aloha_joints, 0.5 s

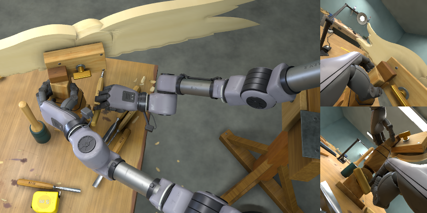R joints 26 2 37 143 -32 -154, 671 -119 974, 78 16 -60, 55 29 79, 0, tips 21 44 80, 20 48 125, 5 44 75, -11 40 66, -27 38 60. L joints 34 -13 42 -97 21 161, 724 -51 1177, 35 -90 -26, -93 -36 -3, 44, tips 15 -17 124, 23 -77 125, 5 -75 125, -13 -77 121, -33 -71 109. Torso joints 686. Base. Camera 328 326 2035, 13 -44 -89, -93 -37 4
[0.599, -0.228, 0.727, -1.698, 0.360, 2.815, 0.46, 0.015, -0.017, 0.124, 0.023, -0.077, 0.125, 0.005, -0.075, 0.125, -0.013, -0.077, 0.121, -0.033, -0.071, 0.109, 0.461, 0.037, 0.642, 2.503, -0.563, -2.688, 0.00, 0.021, 0.044, 0.080, 0.020, 0.048, 0.125, 0.005, 0.044, 0.075, -0.011, 0.040, 0.066, -0.027, 0.038, 0.060, 0.686, 0.000, 0.000, 0.000]

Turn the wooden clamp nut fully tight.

[0.614, -0.244, 0.702, -1.678, 0.350, 2.785, 0.30, 0.017, -0.042, 0.118, 0.022, -0.065, 0.123, 0.005, -0.067, 0.123, -0.014, -0.074, 0.121, -0.033, -0.070, 0.109, 0.389, 0.039, 0.831, 2.339, -0.455, -2.511, 0.00, 0.021, 0.045, 0.081, 0.020, 0.040, 0.122, 0.005, 0.044, 0.075, -0.012, 0.039, 0.067, -0.027, 0.038, 0.060, 0.684, 0.000, 0.000, 0.000]
